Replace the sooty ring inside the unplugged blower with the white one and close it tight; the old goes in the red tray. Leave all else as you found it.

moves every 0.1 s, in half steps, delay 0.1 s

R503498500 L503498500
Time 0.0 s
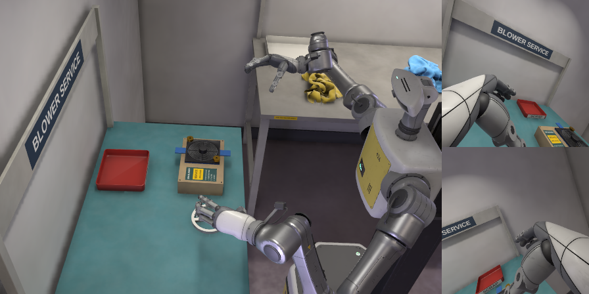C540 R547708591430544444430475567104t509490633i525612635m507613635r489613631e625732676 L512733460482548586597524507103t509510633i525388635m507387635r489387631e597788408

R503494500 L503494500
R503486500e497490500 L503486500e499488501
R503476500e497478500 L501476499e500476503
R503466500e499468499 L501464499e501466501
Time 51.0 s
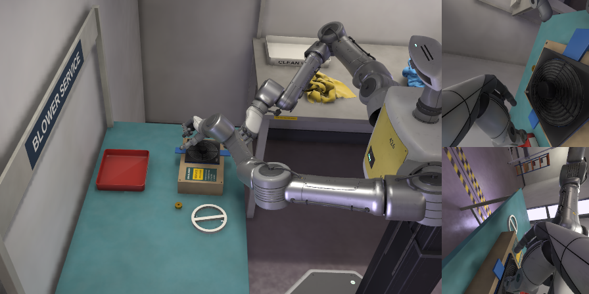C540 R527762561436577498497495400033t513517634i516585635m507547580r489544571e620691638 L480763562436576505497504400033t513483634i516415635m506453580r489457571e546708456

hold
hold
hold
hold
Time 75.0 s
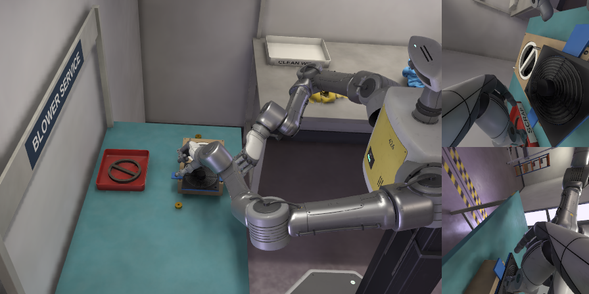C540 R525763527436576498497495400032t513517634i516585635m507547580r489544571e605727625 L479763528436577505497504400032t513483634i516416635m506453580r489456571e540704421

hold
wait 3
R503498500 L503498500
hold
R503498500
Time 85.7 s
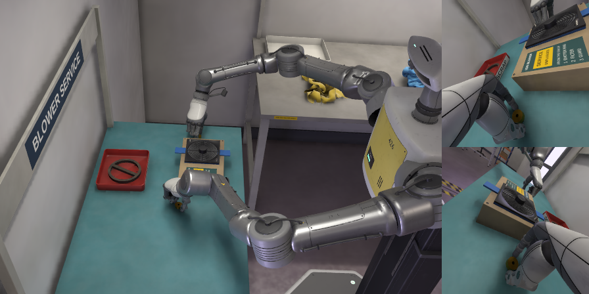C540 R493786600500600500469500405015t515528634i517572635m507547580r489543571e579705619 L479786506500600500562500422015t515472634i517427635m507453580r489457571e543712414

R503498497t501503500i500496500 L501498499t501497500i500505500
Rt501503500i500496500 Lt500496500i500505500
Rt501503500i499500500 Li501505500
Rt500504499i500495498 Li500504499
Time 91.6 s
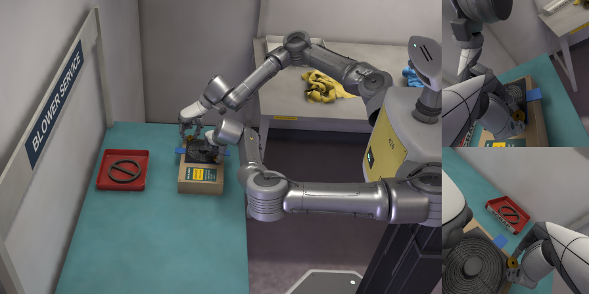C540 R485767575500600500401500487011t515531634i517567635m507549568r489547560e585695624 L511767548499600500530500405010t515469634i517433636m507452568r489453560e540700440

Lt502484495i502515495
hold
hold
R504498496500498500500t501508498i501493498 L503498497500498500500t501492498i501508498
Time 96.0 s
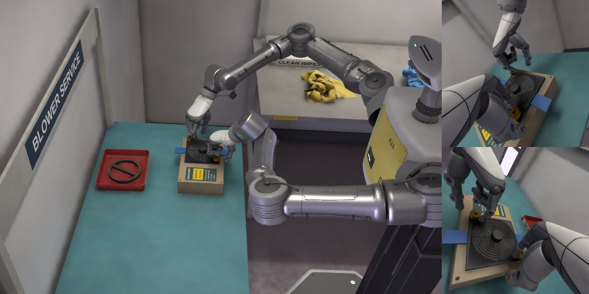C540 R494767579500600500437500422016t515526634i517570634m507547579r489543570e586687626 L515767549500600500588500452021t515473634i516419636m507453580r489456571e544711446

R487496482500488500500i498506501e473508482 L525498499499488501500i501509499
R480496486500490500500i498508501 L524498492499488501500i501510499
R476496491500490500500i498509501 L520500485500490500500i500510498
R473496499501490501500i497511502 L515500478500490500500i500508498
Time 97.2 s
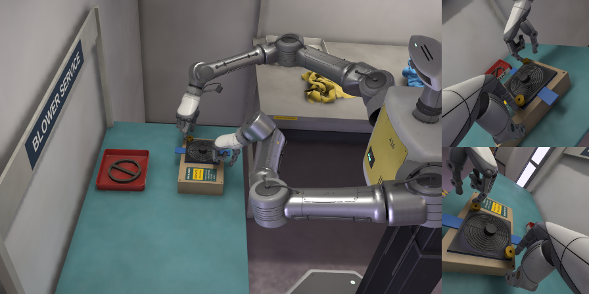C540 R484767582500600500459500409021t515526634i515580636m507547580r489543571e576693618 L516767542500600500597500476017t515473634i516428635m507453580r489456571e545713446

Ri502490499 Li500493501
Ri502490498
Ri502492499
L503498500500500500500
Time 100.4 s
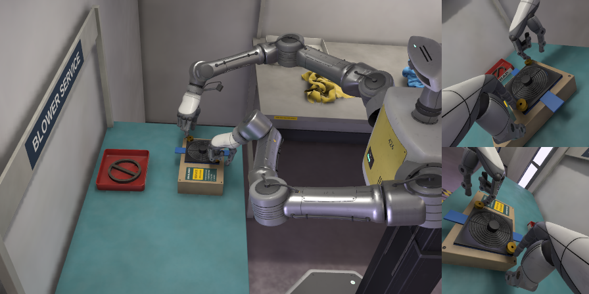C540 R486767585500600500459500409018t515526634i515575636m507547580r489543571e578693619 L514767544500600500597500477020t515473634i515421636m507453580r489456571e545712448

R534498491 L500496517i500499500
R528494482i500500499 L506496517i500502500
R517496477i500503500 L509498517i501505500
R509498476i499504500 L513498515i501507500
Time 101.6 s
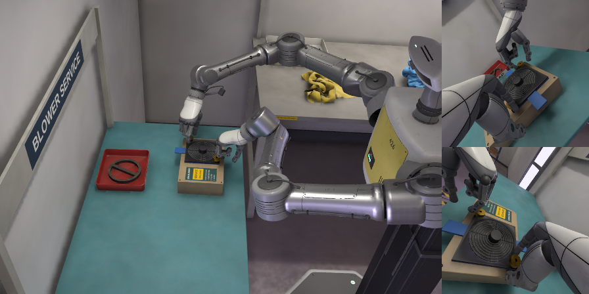C540 R486767577501600500460500408021t515526634i515581636m507547580r489543571e576693618 L521767547500600500597500477015t515473634i517431634m507453580r489456571e546714450

R490494513i501495499 L497498477i499495501
R495496514i501494499 L488498478i499494501e494492486
R499498518 L481498482i499493501
R505498521i501494499 L476498491i499492501
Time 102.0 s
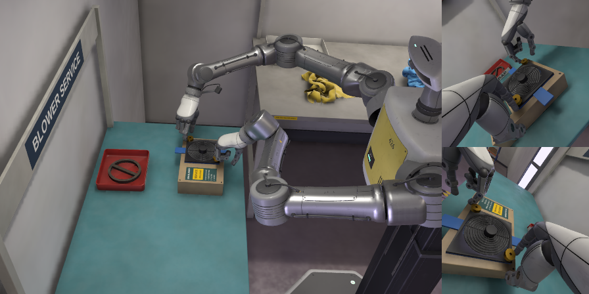C540 R484767580500600500460500408021t515526634i516580636m507547580r489543571e575694617 L519767543500600500597500477016t515473634i517430635m507453580r489456571e545713446

R512498522i501493499 L476500502
R519500518i501491499 L480498512i499491501
R527500512i502490499 L488498516i499493501
R531496502i501494499 L495496520
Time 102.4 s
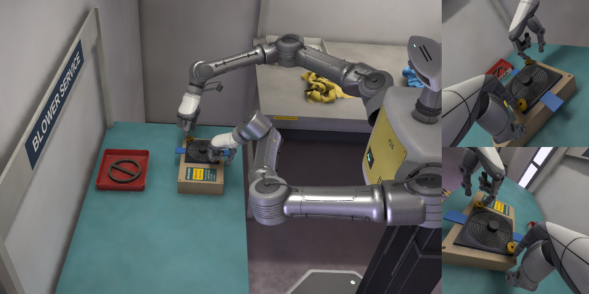C540 R486767585500600500459500409019t515526634i515576636m507547580r489543571e578693619 L514767544500600500597500477020t515473634i515421636m507453580r489456571e545712448

R534496491 L499496518i500500501
R528496482i501499500 L506496517i500502500
R518498478i500502500e500492500 L509498514i501504500
R509498476i499504501e493498496 L512498514i501506499
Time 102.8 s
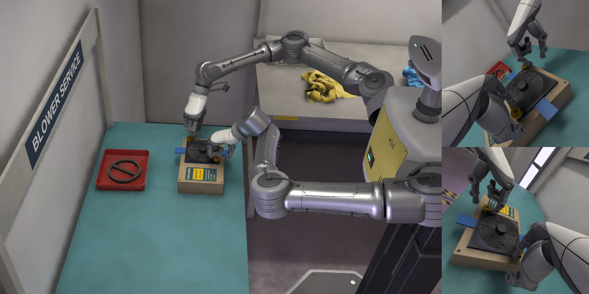C540 R492767582500600500460500409016t515526634i517570635m507547580r489543571e581691622 L514767549500600500597500477021t515473634i515419636m507453580r489456571e546712452

R502498474i499505501e490504493 L519498512i501507499
R495498476i499507501 L524498507i501508499
R488496478i498510502 L524498498i500508499
R483496481i498511502 L524500490i500509499e500498497
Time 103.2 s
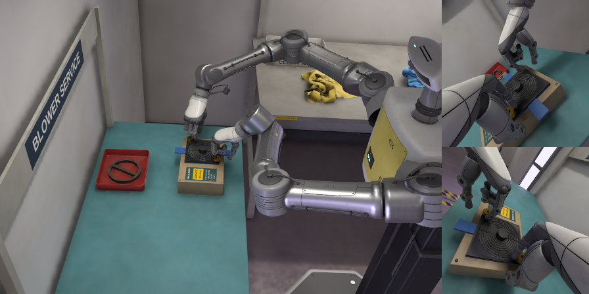C540 R492767578501600500460500408015t515526634i518568634m507547580r489543571e580691621 L518767551500600500597500476020t515473634i516422636m507453580r489456571e547713454

R477496486i497512502 L521500481i500508499
R473496496i497511501 L514498477i500503499
R476500505 L507500473
R485498507i500498500 L502498474i499498500
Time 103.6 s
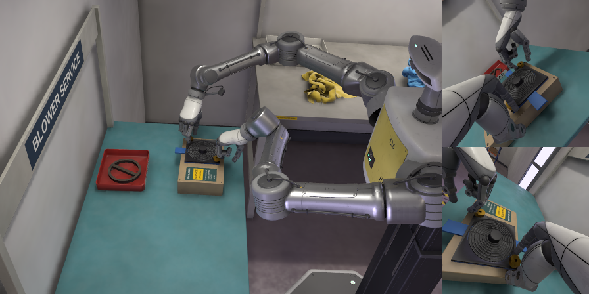C540 R486767577501600500460500408021t515526634i515581636m507547580r489543571e576693618 L521767547500600500597500477015t515473634i517430634m507453580r489456571e546713450

R492496514i501495499 L495498476i499496501
R495496517i501494499 L488498480i499495501
R499498518 L483498486i499494501
R503498520i501494500 L477500492i499494501
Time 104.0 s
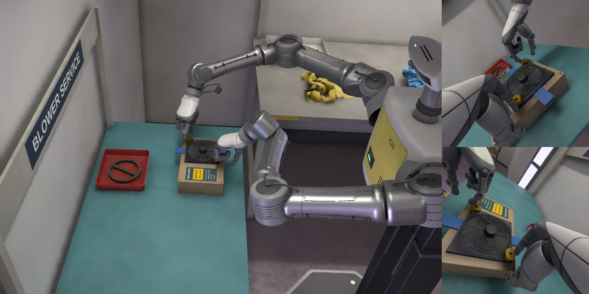C540 R484767580500600500460500408021t515526634i515579636m507547580r489543571e575694617 L519767543500600500597500477015t515473634i517430635m507453580r489456571e545713446

R507498518 L482500496i499492501
Ri501492499 Li499491501
Ri501491499 Li500492501
R506498497 L503498500
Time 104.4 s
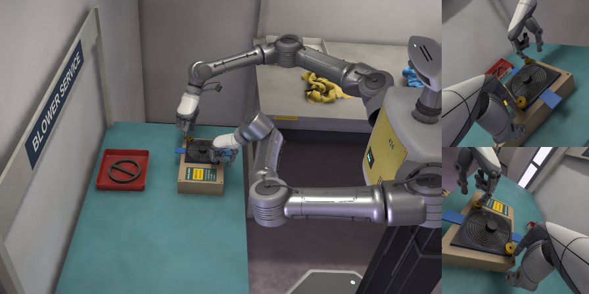C540 R484767583500600500460500409019t515526634i516576636m507547580r489543571e576694618 L516767542500600500597500477019t515473634i516424635m507453580r489456571e545713446

Ri501493499
Li500498500
Ri502496499 Li500499500
hold
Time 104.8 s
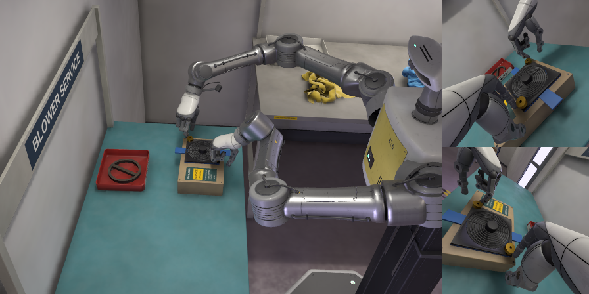C540 R485767583500600500460500409017t515526634i516572635m507547580r489543571e576694618 L516767542500600500597500477019t515473634i516422636m507453580r489456571e545713446

Ri501498499 Li500501500
Ri501499500
Ri501500500 Li501501500
R507498498i500501500 L503496503i501501500
R516498501i500501500 L496496507i501502500
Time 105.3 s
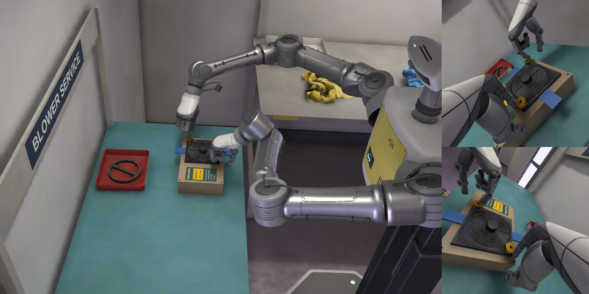C540 R485767584500600500459500409017t515526634i517572635m507547580r489543571e576694618 L516767542500600500597500477019t515473634i516423635m507453580r489456571e545713446

R523498505i500501500 L490498513
R528498502 L492498517i501502500
R532498495i501502501 L498496520
R531498485 L505496521i501503500
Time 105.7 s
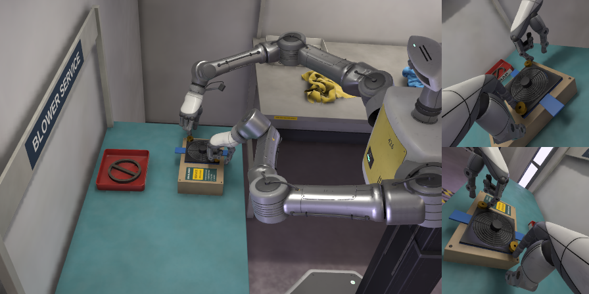C540 R489767585500600500459500409016t515526634i517571634m507547580r489543571e580692621 L513767546500600500597500477019t515473634i516422636m507453580r489456571e545713450

R524498478i500505501 L510498521i501504500
R514498474 L515498520i501507499
R505498474i499506501 L519498515e505496521
R498498473i499508502 L523498508i501509499e503498514
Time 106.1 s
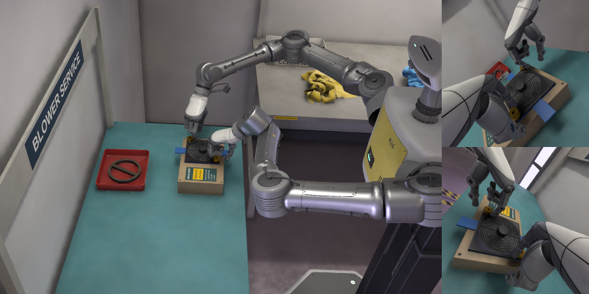C540 R492767581500600500460500408016t515526634i518569634m507547580r489543571e582692622 L515767550500600500597500477020t515473634i516421636m507453580r489456571e547712454

R491498475 L525498499i501510499e502500507
R484498479i498510502 L525500491i501510498
R480498483i498509501e474504481 L522500485i500508498
R476496493i497507500 L517498480i500502499
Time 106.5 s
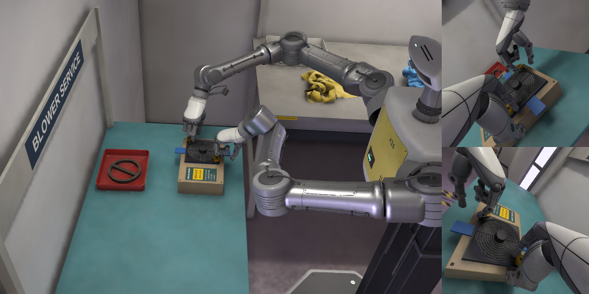C540 R490767577500600500460500408020t515526634i517578637m507547580r489543571e578692620 L520767549500600500597501477015t515473634i517431634m507453580r489456571e546713453

R479496502 L512498479i499496501
R485498507i500496499 L505498477i499495501
R489498512i501495499 L498498476i499495501
R492496514i501495499 L491498478i499495501
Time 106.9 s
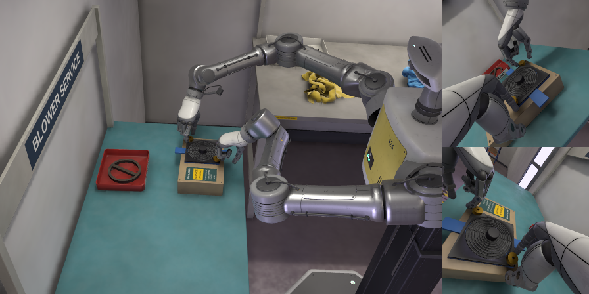C540 R485767578500600500460500408021t515526634i515579636m507547580r489543571e575693617 L521767545500600500597500477016t515473634i517429635m507453580r489456571e545714448

R495498517i501494499 L483500481i499494501
R502498521i501493499 L477500489
R508498521i501492499 L477500498i499493501
R505500515 L480498506i499491501
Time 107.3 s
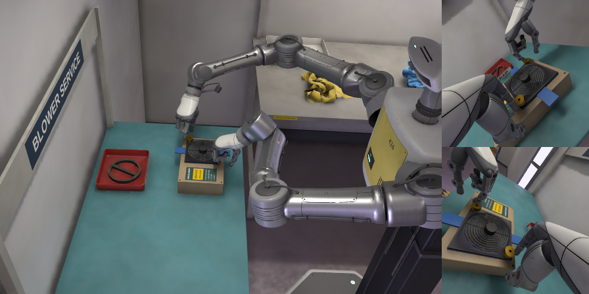C540 R484767582500600500460500408020t515526634i515579636m507547580r489543571e575694617 L516767542500600500597500477016t515473634i516429635m507453580r489456571e545714446

R503500508i501491499 L485498513i499491501
R501498501 L490498519
Ri500498500 L496498521
Ri500503501 L502498521i500501500e506494525
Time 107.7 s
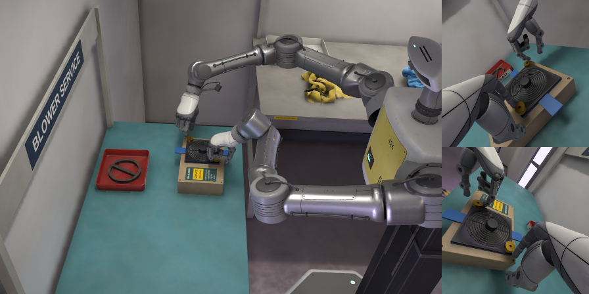C540 R484768584500600500460500408016t515526634i517570635m507547580r489543571e575694617 L513767546500600500597500477021t515473634i515419636m507453580r489456571e545713450

Ri500504501 L507498518i500503499e505492524
L513498515i501504499
L519498512i501505499
L521498507i501507499
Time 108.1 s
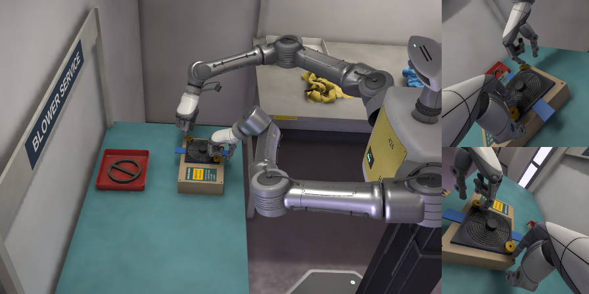C540 R484768584500600500460500408018t515526634i517574636m507547580r489543571e575694617 L515767550500600500597500477021t515473634i516419636m507453580r489456571e546712454

L524498501i501508499
L527498495i501510499
L525498485i500510499
L519498477i500508499
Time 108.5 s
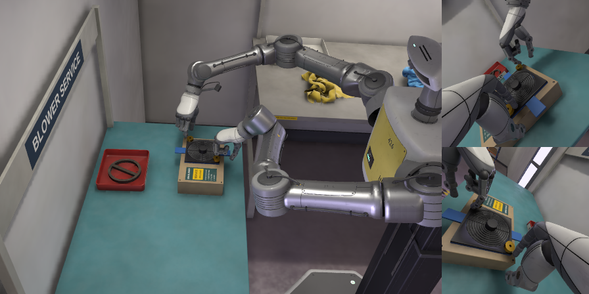C540 R484768584500600500460500408018t515526634i517574636m507547580r489543571e575694617 L520767550500600500597500476017t515473634i517427635m507453580r489456571e547713453

L511498474
L504498476i499499500
L497498475i499497501
L491498478i499496501
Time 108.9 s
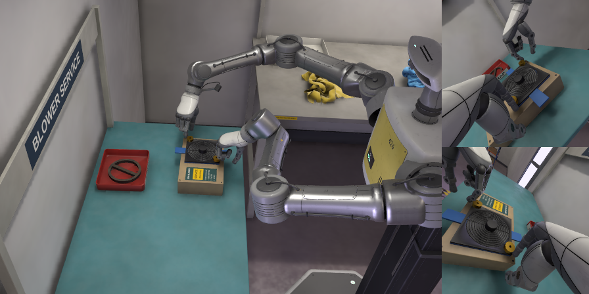C540 R484767584500600500460500408018t515526634i517574636m507547580r489543571e575694617 L521767545500600500597500477016t515473634i517429635m507453580r489456571e546714448

Ri499501500 L484498482i500495501
L479500491
L479500496i499494501e497490503
L487500499i499491501
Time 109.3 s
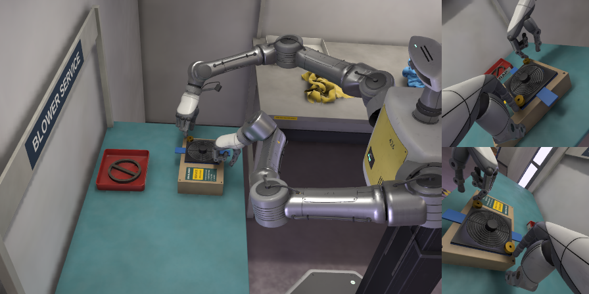C540 R484767584500600500460500408018t515526634i516574636m507547580r489543571e575694617 L517767542500600500597500477015t515473634i517432634m507453580r489456571e545713446

Li499490502
Li499491501
hold
Li500494501
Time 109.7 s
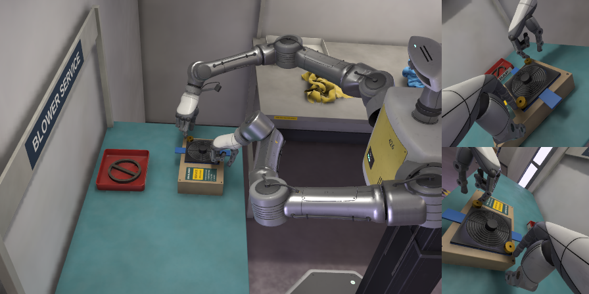C540 R484768584500600500460500408018t515526634i516575636m507547580r489543571e575694617 L516768542500600500597500477019t515473634i516423636m507453580r489456571e545713446

Li500497500
R504494498 Li500499500
Li501501500
Li501502500
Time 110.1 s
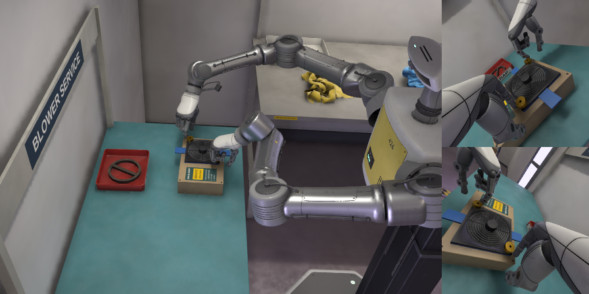C540 R484767584500600500460500408018t515526634i516575636m507547580r489543571e575694617 L516768542500600500597500477020t515473634i516421636m507453580r489456571e545713446

R501498499
Li501503500
Li501503500
R508496500500498500500 L499496504500500500500i501504500
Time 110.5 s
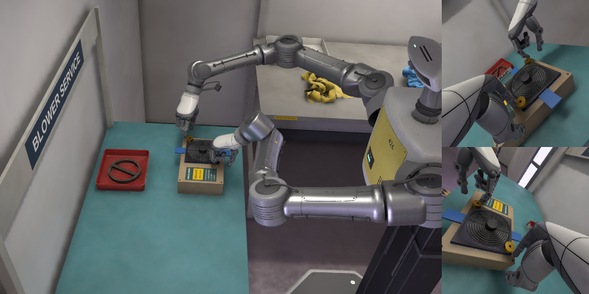C540 R484767584500600500460500408018t515526634i516575636m507547580r489543571e575694617 L516768542500600500597500477020t515473634i516422636m507453580r489456571e545713446

R518498504500496500500 L490498510500498500500
R526498505501496501500 L490498516500496500500i501503499
R527500504500494500500i501500500 L493498521500496500500
R528500497499492499500i501500500 L500496523501496501500
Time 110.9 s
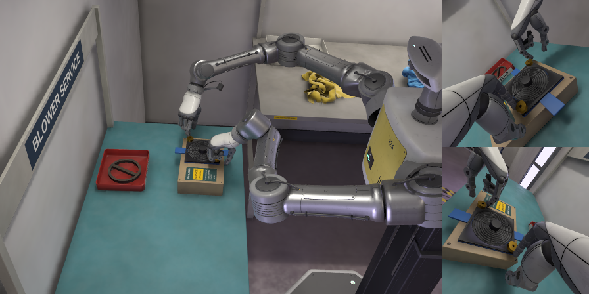C540 R488767585500600500463500407018t515526634i516574635m507547580r489543571e578693620 L513768545500600500598500480019t515474634i516424636m507453580r489456571e545712450

R525498488500494500500 L506496523501496501500i501504499
R521498481501494499500 L512498520500494500500
R515498478501494499500i500503500 L517498517500494500500i501507499
R508498477500494500500e489500492 L520498514501496501500
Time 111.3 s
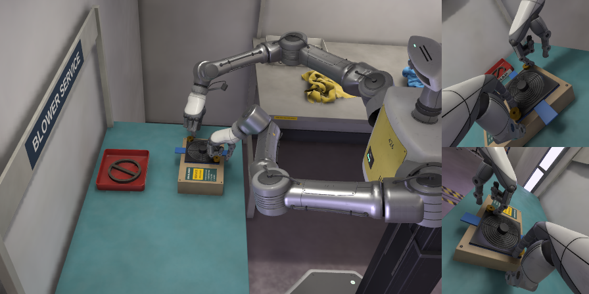C540 R492767583500600500467500406017t515526634i517572635m507547580r489543571e580693621 L514768550500600500599500484020t515474634i516421636m507453580r489456571e547713456

R501496476500494500500i499504500 L524498509501496501500i501509499
R504496473500494500500i499506501 L525498499500494500500i500509499
R512496473500494500500 L525498491500494500500i500509499
R505496474500494500500i499505501 L522500485500494500500
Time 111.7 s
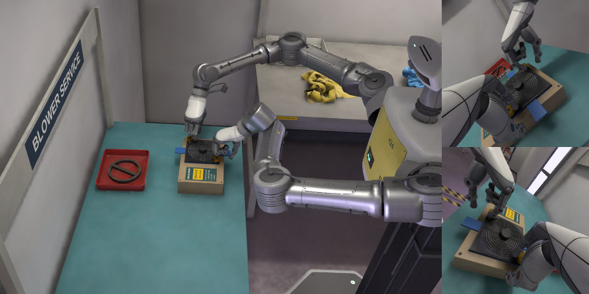C540 R493767578500600500471500404019t515526634i516576635m507547580r489543571e579692620 L519767551499600500599501488016t515473634i517429635m507453580r489456571e548714457

R485498478500494500500i500499500 L518500481500494500500i499502500
R470498482500494500500i500498500 L512498479500494500500i499496501e497498492
R466498492500494500500 L504498476499494499500i499495501
R475498501 L497498477499494499500i500495500
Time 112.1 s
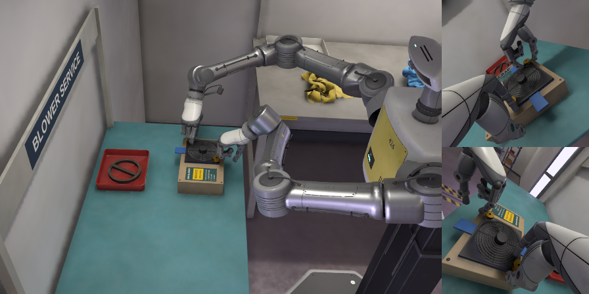C540 R487767575501600500476500403019t515526634i516576636m507547580r489543571e573695615 L521767547500600500600500492016t515473634i516429635m507453580r489456571e548714455

R492498500501496501500i500499500 L490500479500494500500
R501496499501494501500 L484498485500494500500i500495500
R503496497500494500500 L480498489500494500500i499493501
R501498499500494500500 L477500498500494500500i499491502
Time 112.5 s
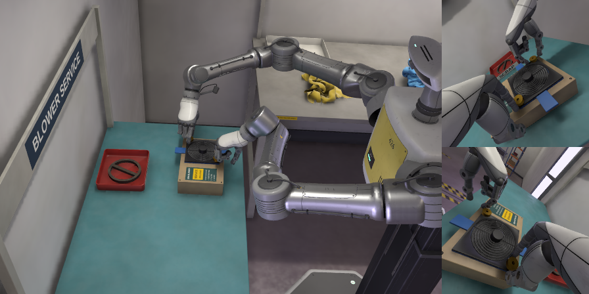C540 R486767575500600500480500402018t515526634i516575636m507547580r489543571e571696613 L518767544500600500600500497015t515473634i517432634m507453580r489456571e547715453

R501500499500494500500 L476500505500494500500i499489502
R501500499500494500500 L480500512500494500500i499489502
R503498500500494500500 L486498520500494500500
R503496500500494500500 L489498517500496500500i500499500e505486527
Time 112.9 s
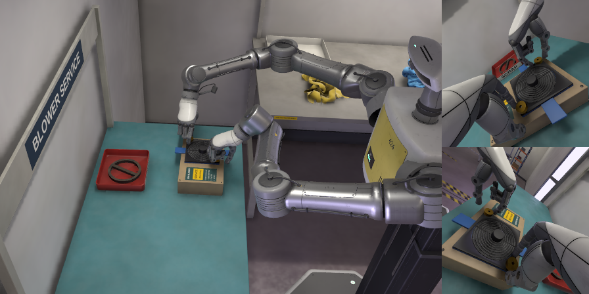C540 R486768575500600500484500401018t515526634i516575636m507547580r489543571e570696612 L514768546500600500600500502021t515473634i516420636m507453580r489456571e548714457

R503494497501494501500 L486496512501496501500i500504499e502482521
L489496503501496501500i500505499e502486516
L496496499
R503498497
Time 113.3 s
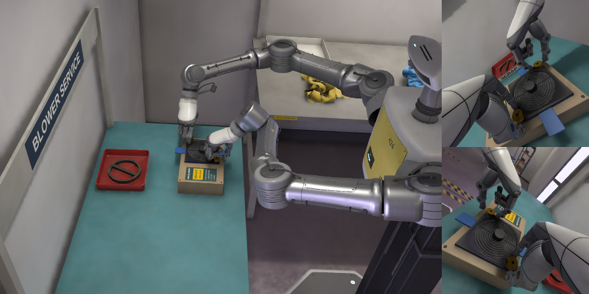C540 R485767575500600500487500401018t515526634i516575636m507547580r489543571e569696612 L511768548500600500600500504019t515473634i516424635m507453580r489456571e548711460

hold
Ri500499500 Li500499500
R504498498500502500500t501503500i500495500 L503498497500502500500t500497500i500503500
R503498497500504500500t501504500i500494500 L503500497500504500500t501495500i500504500e497490500
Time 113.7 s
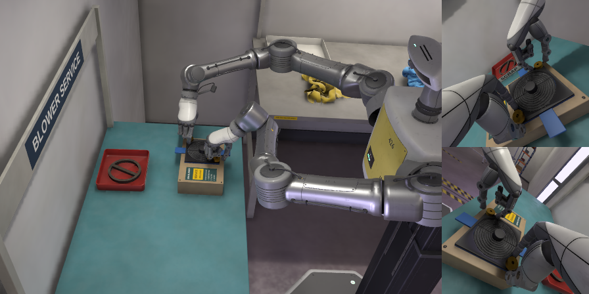C540 R486767575500600500486500401017t515527634i517574636m507547580r489543571e570696612 L511768548500600500600500504018t515473634i516424635m507453580r489456571e548711459

R503498497500506500500t501504500i500494500 L501500499500506500500i500505500e494482500
R503498497500508500500t501504500 L501498499500508500500t501496500i500505500e494482497
R504498498500508500500i500499499 L503496497500508500500t500496500i500505500e494484497
R503498500500508500500t500503499i501494498 L503496497500508500500t500501500i501505500
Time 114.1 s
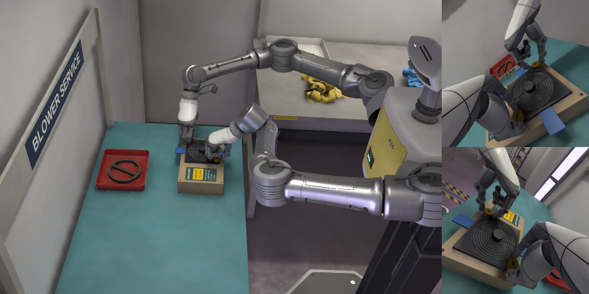C540 R486767575500600500481500402012t515530634i516570636m507547580r489543571e571696613 L511768548500600500600500498011t515469634i516429636m507453580r489456571e547707458

R501498499500526500500t501509497i502487496m500500498r500501497 L503498497500526500500t500496499i501505499
R503498497500558500500t501515495i503481494m500500496r500500497e532476530 L501498499500556500500t501489497i502511497m500500497r500500498
R504496498501572501500t501515496r500500497 L503498497501572499500t501482494i502516494r500500497
R506496500501570501500t501515496i502483495m500500497r500500497 L503496497503570500500t501483495m500500496r500500497
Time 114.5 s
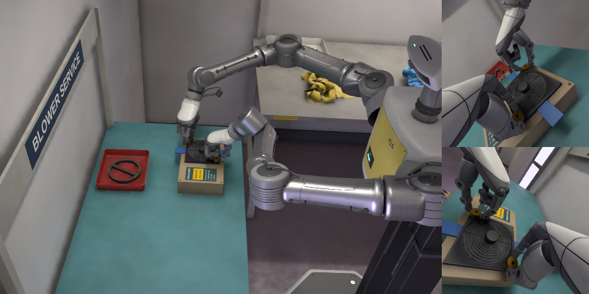C540 R485768575501600501448501415010t515531633i517568635m507547576r489543568e577691619 L511768548500600499593500464009t516468634i517431635m507452578r489456569e544705450

R503496500500564503500t501515496m500500497r500500497 L503496497503564500500t502483495i503517495m500500497r500500497
R503496500500558503500t501515496m500500497r500500497 L503496497501556499500t502483495m500500497r500500497e488480472
R504496498499552501500t501515496m500500497r500501497 L501496499501552499500t502483495m500500497r500500497
R504496498499550501500t501515496m500500497r500501497 L501496499503552500500t501484495i502517494m500500497r500500497
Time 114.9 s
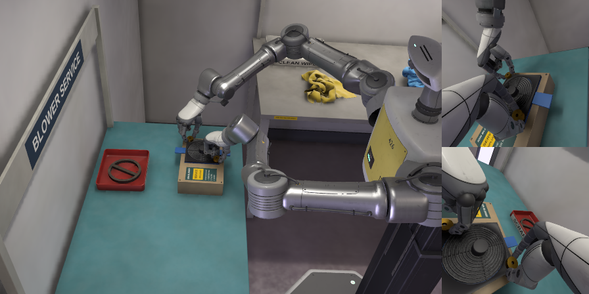C540 R485768575501600500416501445010t515532634i517568635m507547573r489544564e582686623 L511768548500600499569500427009t516467634i517431636m507452574r490456565e541701442

R504498498501556501500t501515496m500500497r500501497 L501496499501556501500t501483495m500500497r500499497
R506498497501564501500t501515495m500500497 L503498497500562500500t501483495m500500497r500499497
R503496497501564501500t501515496m500501497r500501498 L503496497501564499500t502483495m500500497e497470509
R503498497501560501500t501514496i503482494 L501496499501560499500t502483495m500500497r500499498
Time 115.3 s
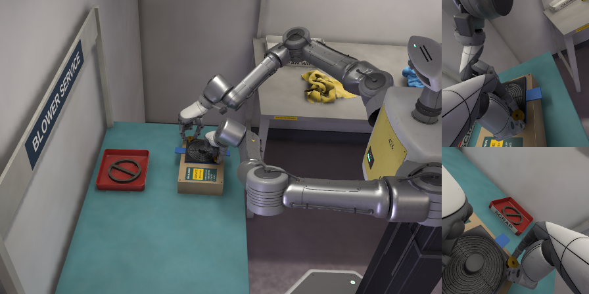C540 R486768575501600500401501487010t516532634i516568636m507548569r489545561e584692624 L511768548500600500529500404009t516467634i516431635m507452570r489455562e540695441

R503496497500544503500t501514496r500502499 L501496499500542500500t502483495m500499498
Rt501515496 L504496498500518500500t502483495r499498499
R503496497500506500500t501515496 Lt502483495
Rt501515496 Lt502483495
